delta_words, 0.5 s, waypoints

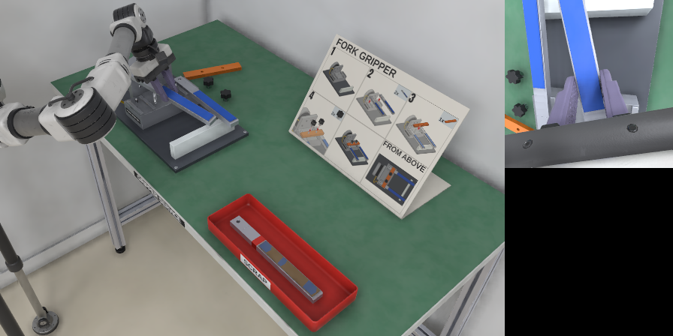R -221 822 1182, 33 94 -3, -59 18 -79, 28. Base. Camera 949, 0 68 73, 100 0 0

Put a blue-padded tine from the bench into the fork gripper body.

R left 35 down 26 near 22 tipnear 16 cw 15 tipright 1 close 28 B500500500
